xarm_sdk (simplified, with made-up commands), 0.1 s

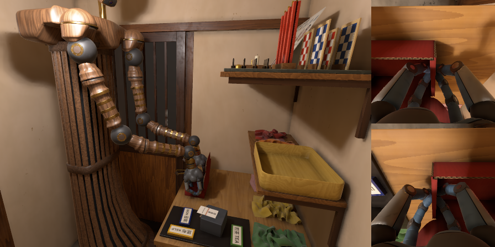R 606 30 855, 21 0 -98, 69 71 15, 12, tips 0 -13 174, 21 0 172, 2 19 173, -11 -2 173. L 602 241 855, 24 1 -97, -69 71 -16, 11, tips 0 17 177, 14 -1 177, 1 -14 178, -15 2 177. Base. Camera 815 -1073 1624, -25 93 -26, 97 26 2
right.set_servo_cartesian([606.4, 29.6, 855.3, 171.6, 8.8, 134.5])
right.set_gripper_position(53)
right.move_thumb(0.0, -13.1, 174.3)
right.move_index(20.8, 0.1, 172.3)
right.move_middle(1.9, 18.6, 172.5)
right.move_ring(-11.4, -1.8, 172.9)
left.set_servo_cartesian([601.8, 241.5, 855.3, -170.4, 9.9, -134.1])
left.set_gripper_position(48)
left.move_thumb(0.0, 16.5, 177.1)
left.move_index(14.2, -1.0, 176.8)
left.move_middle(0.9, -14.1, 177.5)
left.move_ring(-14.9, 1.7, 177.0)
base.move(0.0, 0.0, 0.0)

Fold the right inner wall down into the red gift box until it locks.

right.set_servo_cartesian([628.0, 28.8, 855.2, 171.2, 8.8, 134.5])
right.set_gripper_position(0)
right.move_thumb(0.0, -3.8, 168.4)
right.move_index(13.9, -2.6, 168.3)
right.move_middle(-3.0, 8.7, 166.6)
right.move_ring(2.4, -0.4, 164.5)
left.set_servo_cartesian([622.5, 237.7, 855.2, -170.0, 10.1, -133.5])
left.set_gripper_position(0)
left.move_thumb(3.0, -1.5, 165.1)
left.move_index(-4.9, 12.9, 163.8)
left.move_middle(-13.2, 9.8, 161.4)
left.move_ring(5.3, -13.4, 163.7)
base.move(-0.1, 0.0, 0.0)
